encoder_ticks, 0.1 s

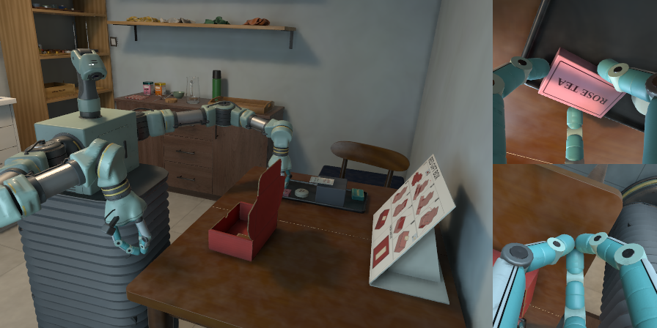R joints 97 75 -79 138 130 -107 -63, 363 -298 122, 22 13 -97, -93 34 -17, 3, tips 0 -9 146, 8 4 147, -8 5 146. L joints 97 47 -105 72 -113 99 48, 580 379 27, 0 0 -100, 58 81 0, 56, tips 0 33 147, 30 -18 146, -34 -20 146. Torso joints 196. Base. Camera 793 -962 620, -24 91 -34, 96 27 4
3152,2898,1154,3614,3531,831,1330,3,0,-9,146,8,4,147,-8,5,146,3154,2580,856,2862,766,3171,2592,56,0,33,147,30,-18,146,-34,-20,146,196,0,0,2048

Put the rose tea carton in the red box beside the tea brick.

3152,2898,1154,3615,3531,831,1330,3,0,-9,146,8,5,146,-9,5,147,3154,2580,856,2862,766,3171,2592,40,0,31,146,28,-16,146,-29,-17,145,196,0,0,2048
